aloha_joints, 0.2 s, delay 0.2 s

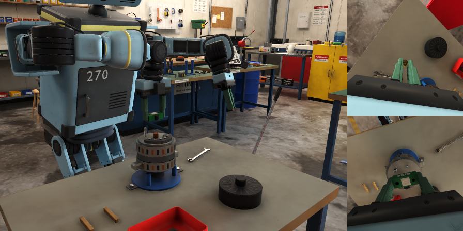R joints 109 20 -95 110 -87 85 -80, 378 -32 223, 0 1 -100, 16 99 1, 57. L joints 103 51 -90 111 -110 78 80, 515 230 231, 37 -2 -93, 26 -96 12, 12. Torso joints 489. Base. Camera 1056 -690 485, -64 72 -27, 74 67 1
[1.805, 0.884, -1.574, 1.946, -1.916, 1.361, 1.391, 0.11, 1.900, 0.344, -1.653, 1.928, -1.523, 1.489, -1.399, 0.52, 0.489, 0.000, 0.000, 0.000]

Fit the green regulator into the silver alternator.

[1.807, 0.882, -1.574, 1.951, -1.918, 1.365, 1.398, 0.00, 1.901, 0.350, -1.652, 1.936, -1.524, 1.488, -1.397, 0.43, 0.489, -0.003, -0.004, -0.015]
